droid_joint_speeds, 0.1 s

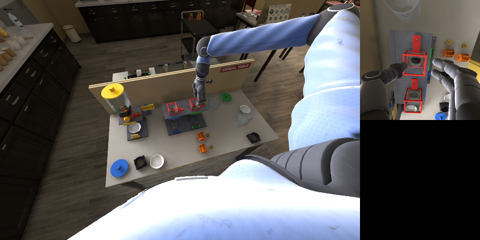R joints 97 49 -112 111 -74 -2 -30, 692 -310 281, 0 -1 -100, -100 -1 0, 59, tips 0 -41 176, 15 40 178, -15 40 178. Torso joints 870. Base. Head -15 56. Camera 127 -25 933, 54 -14 -83, -26 -97 0

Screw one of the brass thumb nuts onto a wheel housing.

[0.00, 0.39, -0.04, 0.33, -0.01, -0.16, -0.30, 0.64, 0.000, 0.029, -0.005, 0.000, -0.018, -0.005, 0.000, -0.013, -0.005, -0.001, 0.000, 0.000, 0.00, 0.00, 0.00]
